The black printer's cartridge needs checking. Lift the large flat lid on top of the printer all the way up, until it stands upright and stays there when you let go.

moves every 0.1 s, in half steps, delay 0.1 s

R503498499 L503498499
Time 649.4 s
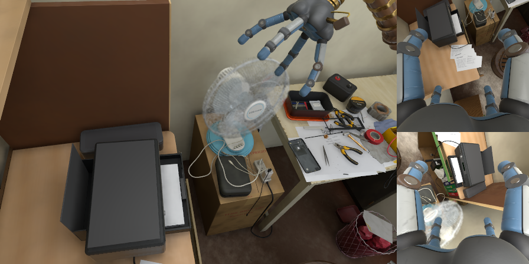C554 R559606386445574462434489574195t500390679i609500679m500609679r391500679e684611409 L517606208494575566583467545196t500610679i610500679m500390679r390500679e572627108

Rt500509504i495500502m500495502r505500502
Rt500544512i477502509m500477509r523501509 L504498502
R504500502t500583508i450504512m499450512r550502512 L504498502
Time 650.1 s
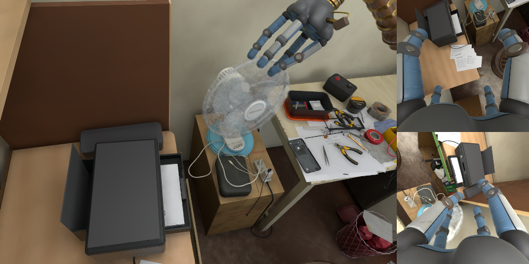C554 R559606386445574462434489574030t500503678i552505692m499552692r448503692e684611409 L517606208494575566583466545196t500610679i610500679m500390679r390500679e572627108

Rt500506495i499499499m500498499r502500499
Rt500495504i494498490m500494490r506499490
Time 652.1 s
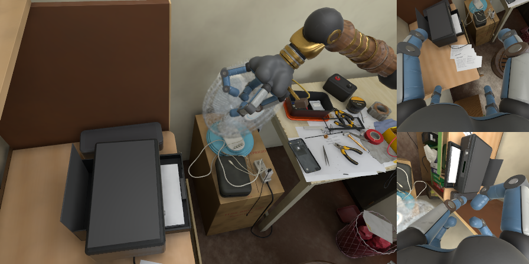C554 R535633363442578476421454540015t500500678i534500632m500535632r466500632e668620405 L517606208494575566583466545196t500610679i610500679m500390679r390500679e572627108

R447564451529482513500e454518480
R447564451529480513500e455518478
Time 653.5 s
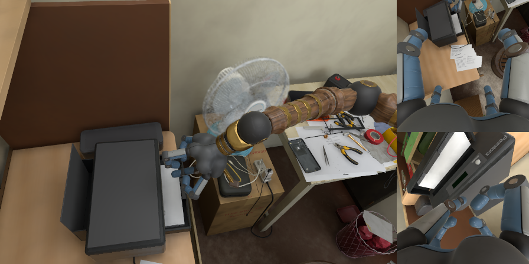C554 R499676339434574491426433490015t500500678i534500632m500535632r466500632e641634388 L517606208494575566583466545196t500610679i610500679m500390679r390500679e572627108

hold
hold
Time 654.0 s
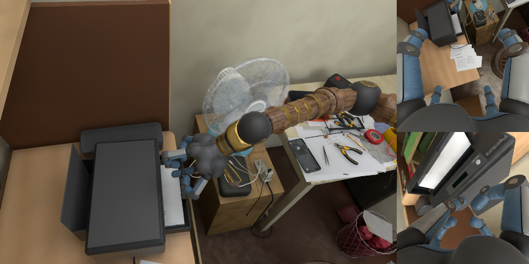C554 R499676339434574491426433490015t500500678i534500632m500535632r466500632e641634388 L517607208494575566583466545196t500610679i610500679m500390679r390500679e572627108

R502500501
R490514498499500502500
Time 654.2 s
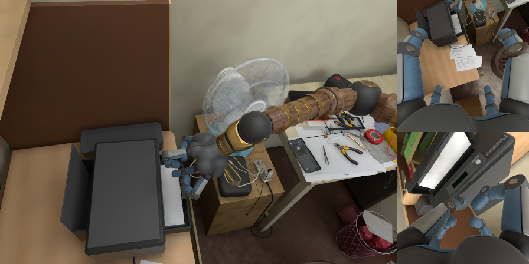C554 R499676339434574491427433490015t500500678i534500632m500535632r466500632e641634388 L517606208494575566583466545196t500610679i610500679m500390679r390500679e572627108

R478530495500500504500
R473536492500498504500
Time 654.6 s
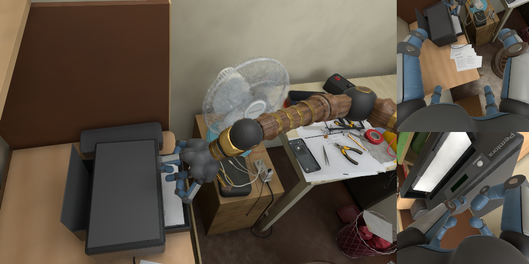C554 R493682338432573490428432489015t500500678i534500632m500535632r466500632e638637385 L517607208494575566583466545196t500610679i610500679m500390679r390500679e572627108

R475522493
R476512496498500504500
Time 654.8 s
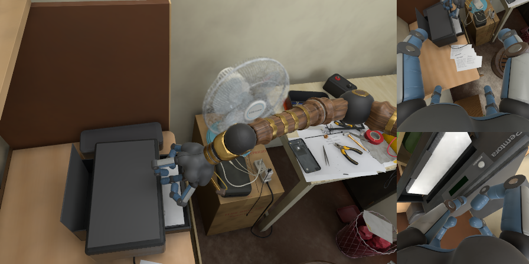C554 R490686337431572490429430489015t500500678i534500632m500535632r466500632e636639383 L517606208494575566583466545196t500610679i610500679m500390679r390500679e572627108

R476504496
R486502498t500497502
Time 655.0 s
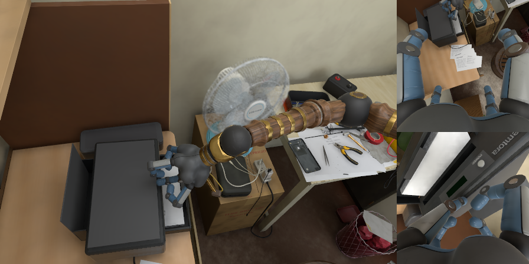C554 R487687337430571489430430489013t500503677i534500632m500535632r466500632e635640381 L517606208494575566583466545196t500610679i610500679m500390679r390500679e572627108

R489502500
hold
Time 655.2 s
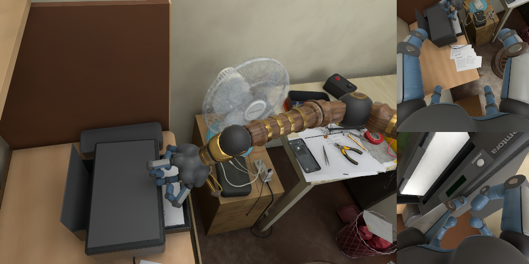C554 R487686337430571489430429490014t500501678i534500632m500535632r466500632e634640381 L518606208494575566583467545196t500610679i610500679m500390679r390500679e572627108

Rt500498501
R487502499
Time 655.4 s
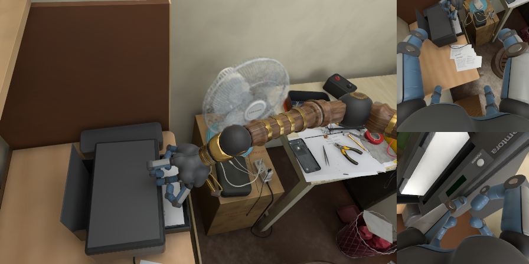C554 R487686337430571489430430490014t500501678i534500632m500535632r466500632e634640381 L517606208494575566583466545196t500610679i610500679m500390679r390500679e572627108

R487496499t500497501
R489488500t500498501
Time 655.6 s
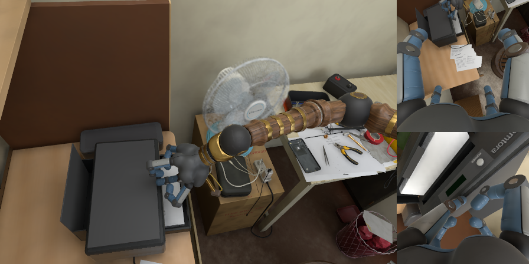C554 R487686337430571489430430489016t500499679i534500632m500535632r466500632e634639381 L517606208494575566583466545196t500610679i610500679m500390679r390500679e572627108

R489476500
R488462497t500501500
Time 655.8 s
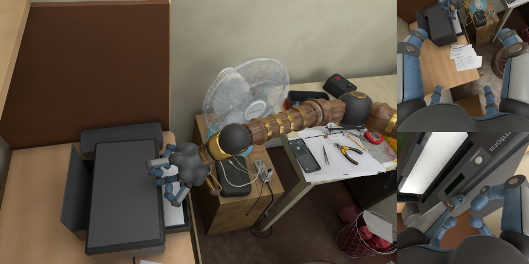C554 R486684337431571489430430489021t500494681i534500632m500535632r466500632e633639381 L517607208494575566583466545196t500610679i610500679m500390679r390500679e572627108

R488450497e483470499
R486444498t500512495e481466498
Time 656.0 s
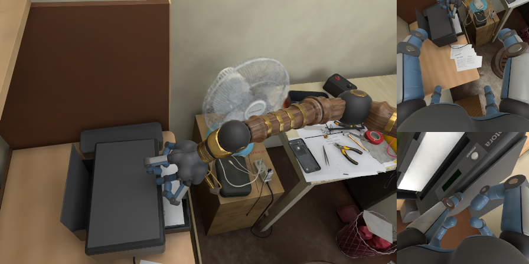C554 R486680337431572489429430490028t500487685i534500632m500535632r466500632e632637381 L517607208494575566583466545196t500610679i610500679m500390679r390500679e572627108

R484446497e481472494
R482452496t500514494e482476492
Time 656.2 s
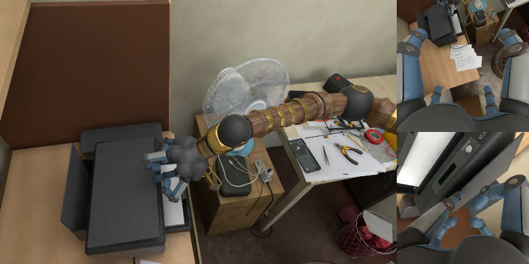C554 R485675336431572490429430490029t500486685i534500632m500535632r466500632e631633381 L517606208494575566583466545196t500610679i610500679m500390679r390500679e572627108

R484474497t500516492
R488492497t500515493
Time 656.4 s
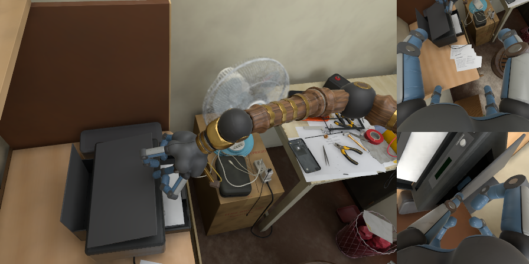C554 R484671336431572490429431490026t500489684i534500632m500535632r466500632e629630381 L517606208494575566583467545196t500610679i610500679m500390679r390500679e572627108

Rt500516492
Rt500515492
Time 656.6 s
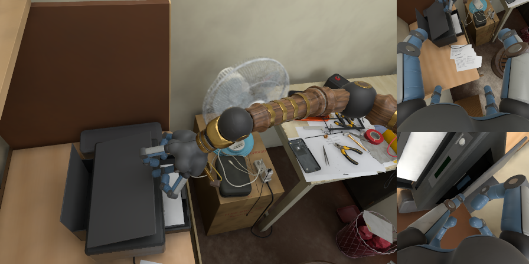C554 R484669336431572490429431490020t500495682i534500632m500535632r466500632e629629381 L517606208494575566583466545196t500610679i610500679m500390679r390500679e572627108

R487502499t500512493
Rt500510494
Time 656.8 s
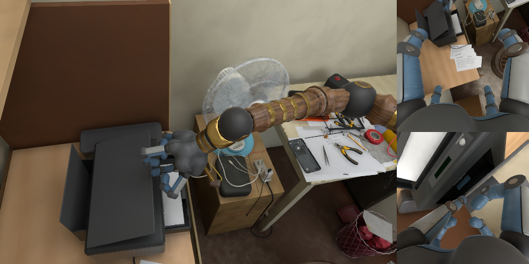C554 R484669336431572490429430490013t500502678i534500632m500535632r466500632e629629381 L517606208494575566583466545196t500610679i610500679m500390679r390500679e572627108

R490504498t500509493
R502508501
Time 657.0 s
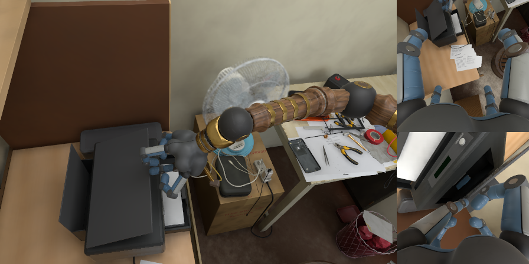C554 R484669336431571490429430490006t500509674i534500632m500535632r466500632e629629381 L517606208494575566583466545196t500610679i610500679m500390679r390500679e572627108

R516512503
R525524502t500496502
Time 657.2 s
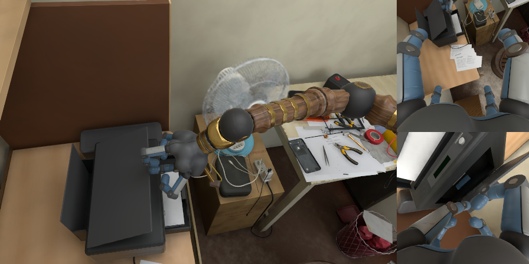C554 R484670336430571489430429489001t500514669i534500632m500535632r466500632e630630382 L517607208494575566583466545196t500610679i610500679m500390679r390500679e572627108

R527536503t500491506
R507536503t500489507
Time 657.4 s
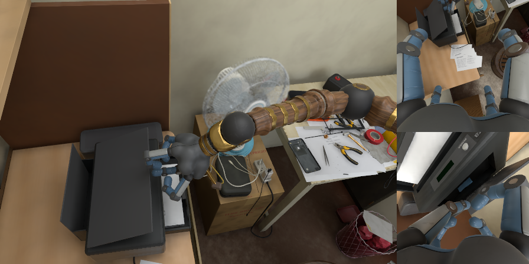C554 R486674336430571489430429489004t500512671i534500632m500535632r466500632e632632383 L516607208494575566583466545196t500610679i610500679m500390679r390500679e572627108

R478522499t500491506
R463496495t500494504e463484475
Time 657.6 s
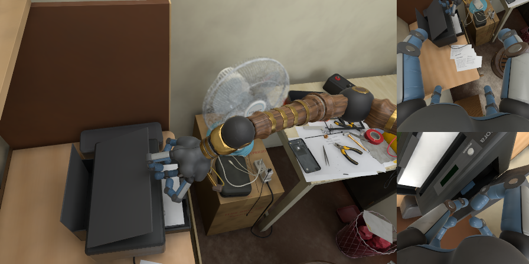C554 R486678337430571489430429490011t500504676i534500632m500535632r466500632e633635383 L517606208494575566583467545196t500610679i610500679m500390679r390500679e572627108

R464468493e461468479
R464440493501500503500e461460479
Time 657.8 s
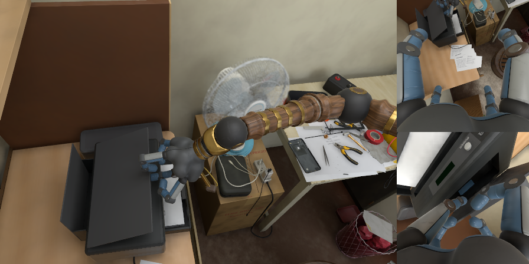C554 R481676336430571489430429490015t500500678i534500632m500535632r466500632e630634380 L517607208494575566583466545196t500610679i610500679m500390679r390500679e572627108

R462422492500500504500e458458475
R455414493e456454470
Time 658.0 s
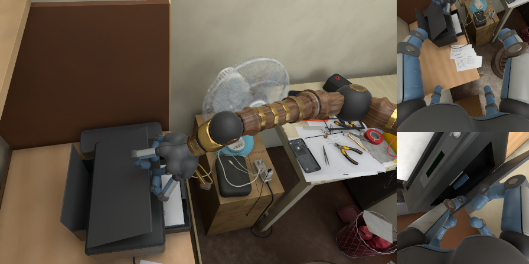C554 R477669335430570489431429489017t500499679i534500632m500535632r466500632e626630378 L517606208494575566583466545196t500610679i610500679m500390679r390500679e572627108

R445420491498500504500t500502499e450452460
R435428489e445454447
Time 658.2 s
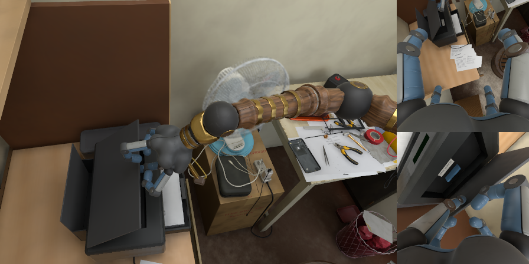C554 R471660335429570489431428490017t500498680i534500632m500535632r466500632e622624376 L517606208494575566583466545196t500610679i610500679m500390679r390500679e572627108

R429438486500502504500t500503499e439454436
R425448487t500504498
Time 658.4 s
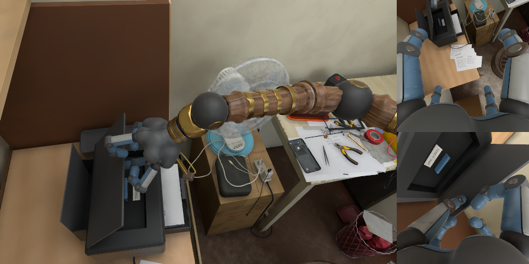C554 R463653333429569489432428490017t500498680i534500632m500535632r466500632e615619370 L517606208494575566583466545196t500610679i610500679m500390679r390500679e572627108

R421458487
R424468489500500504500e436482393
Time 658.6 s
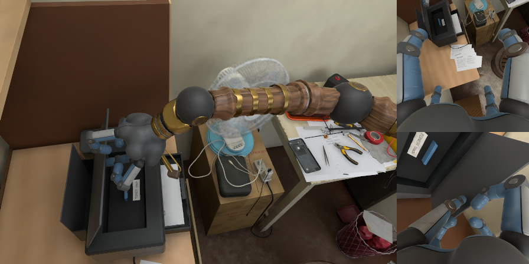C554 R454648332428569489432427490016t500499679i534500632m500535632r466500632e609614362 L517607208494575566583466545196t500610679i610500679m500390679r390500679e572627108

R435482489e447486392
R449494493t500502499
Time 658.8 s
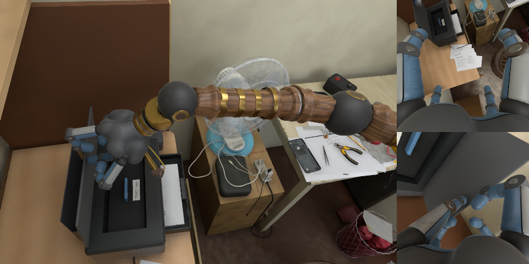C554 R445645330428568488433427490014t500501678i534500632m500535632r466500632e601611351 L517607208494575566583466545196t500610679i610500679m500390679r390500679e572627108

R463496495
R479500497503502503500t500501500
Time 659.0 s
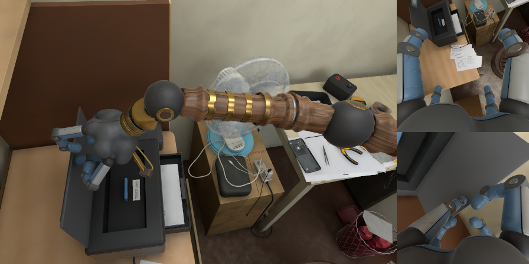C554 R439644330428568488433427490014t500501678i534500632m500535632r466500632e596608340 L517607208494575566583466545196t500610679i610500679m500390679r390500679e572627108

R494498499
hold
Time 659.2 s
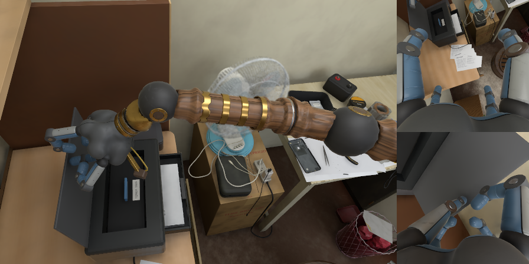C554 R437644329427567488433426490015t500500679i534500632m500535632r466500632e593605333 L517606208494575566583466545196t500610679i610500679m500390679r390500679e572627108

Rt500500499
Rt500501499
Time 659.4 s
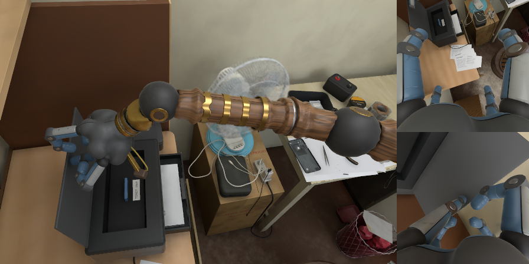C554 R437644329427567489434426490016t500499680i534500632m500535632r466500632e593605332 L517606208494575566583467545196t500610679i610500679m500390679r390500679e572627108

R510502502
R528500506501502498500t500503498
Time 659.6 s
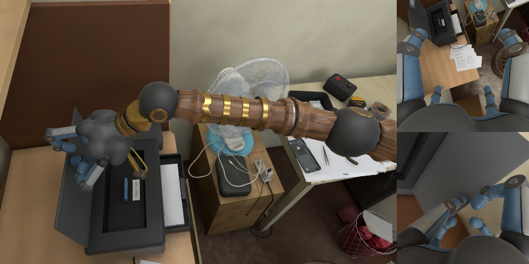C554 R437644329427567489434426490017t500499679i534500632m500535632r466500632e593605332 L517606208494575566583466545196t500610679i610500679m500390679r390500679e572627108

R548498510
R569490513500500496500t500501500
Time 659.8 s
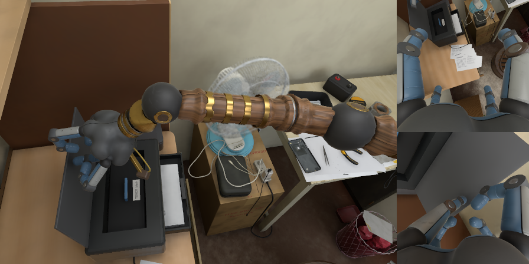C554 R440644329427568490433427490014t500501678i534500632m500535632r466500632e595607338 L516607208494575566583466545196t500610679i610500679m500390679r390500679e572627108

R581488514501498494500t500499501
R584484513501498492500
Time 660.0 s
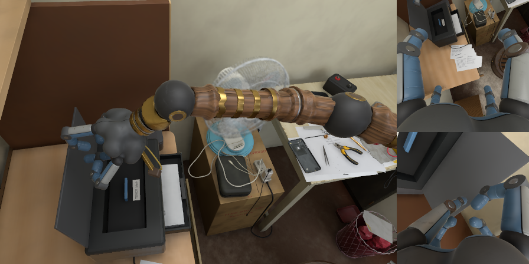C554 R448643331428569490432428490014t500501678i534500632m500535632r466500632e600610349 L517606208494575566583466545196t500610679i610500679m500390679r390500679e572627108

R586482514500498491500t500499500e537502564
R584480513500498491500e541494562
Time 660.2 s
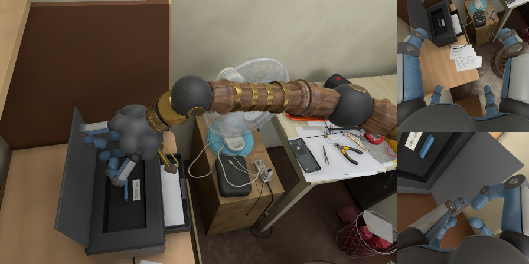C554 R457641332430571491430429489015t500501679i534500632m500535632r466500632e606612358 L517606208494575566583466545196t500610679i610500679m500390679r390500679e572627108

R581480514500498491500
R571480514
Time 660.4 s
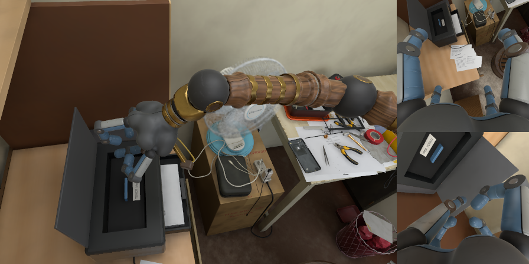C554 R464639333431572491429431489015t500500678i534500632m500535632r466500632e611612366 L517607208494574566583466545196t500610679i610500679m500390679r390500679e572627108

R554484511500500496500
R533492506
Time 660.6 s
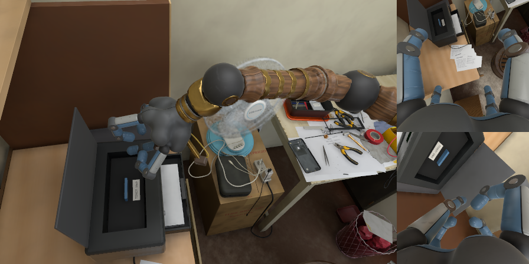C554 R473637335433573491427432489015t500500678i534500632m500535632r466500632e616612372 L517606208494575566583466545196t500610679i610500679m500390679r390500679e572627108

hold
hold
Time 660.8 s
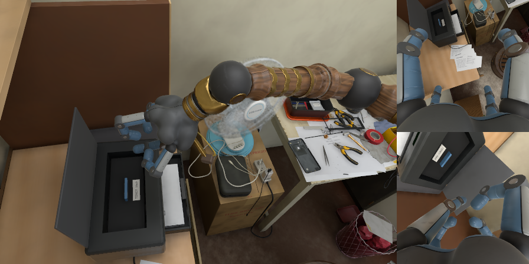C554 R475636335433574491427433489015t500500678i534500632m500535632r466500632e618612374 L517606208494575566583466545196t500610679i610500679m500390679r390500679e572627108

hold
Rt500499501i500500501m500500501
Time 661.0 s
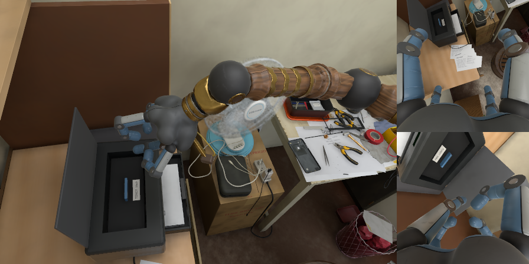C554 R475636335434574491426433489015t500500678i534500632m500535632r466500632e618612374 L517607208494575566583466545196t500610679i610500679m500390679r390500679e572627108

Rt500484507i504500513m500504513r496500513
Rt500448513i524500537m500524537r476500537
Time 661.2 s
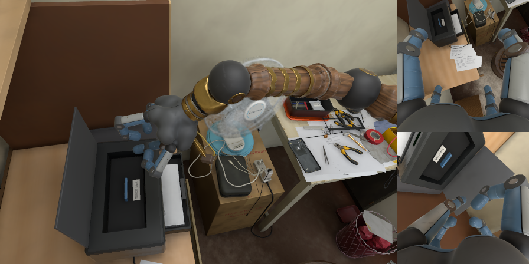C554 R475636335434574491426433489016t500499679i535500633m500535633r466500633e618612374 L517607208494575566583466545196t500610679i610500679m500390679r390500679e572627108

Rt500420507i555500545m500555545r444500545
Rt500412495i569500532m500569532r431500532
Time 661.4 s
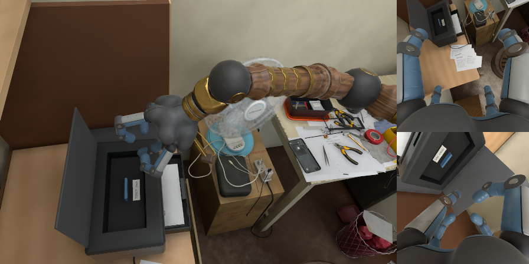C554 R475636335434574491426433489059t500468690i546500658m500546658r454500658e618612374 L517606208494575566583466545196t500610679i610500679m500390679r390500679e572627108

Rt500442489
hold
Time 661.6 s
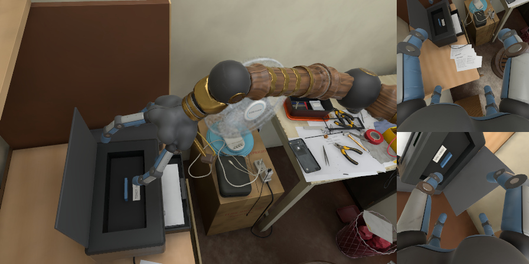C554 R475637335434574491426433489165t500410687i594500681m500594681r406500681e618612374 L517606208494575566583466545196t500610679i610500679m500390679r390500679e572627108

Rt500488495i508500499m500508499r492500499
Ri503500499m500502499r497500499
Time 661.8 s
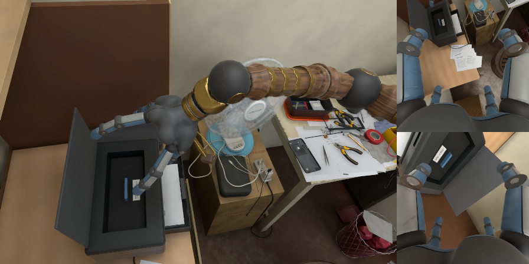C554 R475636335434574491426433489193t500396681i608500680m500608679r392500680e618612374 L517606208494575566583466545196t500610679i610500679m500390679r390500679e572627108

hold
hold
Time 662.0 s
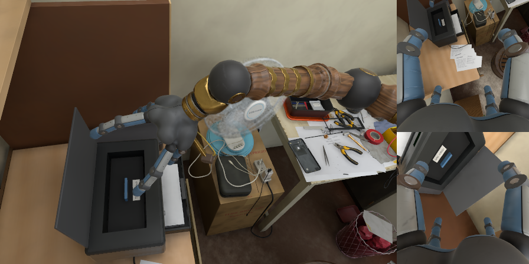C554 R475636335434574491426433489195t500391679i609500679m500609679r391500679e618612374 L517606208494575566583466545196t500610679i610500679m500390679r390500679e572627108

hold
hold
